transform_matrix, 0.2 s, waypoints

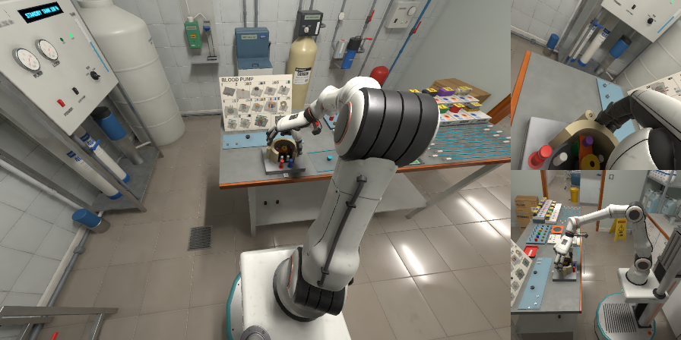R 612 -63 102, 3 -2 -100, 50 87 0, 131, tips 20 -10 177, 35 142 178, 8 142 178, -15 61 80, -31 59 72. Base. Camera 18 147 671, 63 -7 -77, -11 -99 0
matrix: -0.868 0.496 0.028 0.612 0.496 0.868 -0.021 -0.063 -0.035 -0.005 -0.999 0.102; gripper: 0.131; thumb: 0.020 -0.010 0.177; index: 0.035 0.142 0.178; middle: 0.008 0.142 0.178; ring: -0.015 0.061 0.080; little: -0.031 0.059 0.072
base: 0.000 0.000 0.000

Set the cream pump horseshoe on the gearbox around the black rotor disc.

matrix: -0.868 0.496 0.035 0.612 0.495 0.868 -0.021 -0.063 -0.041 -0.001 -0.999 0.103; gripper: 0.116; thumb: 0.021 0.024 0.181; index: 0.033 0.125 0.181; middle: 0.009 0.128 0.179; ring: -0.014 0.061 0.079; little: -0.030 0.059 0.072
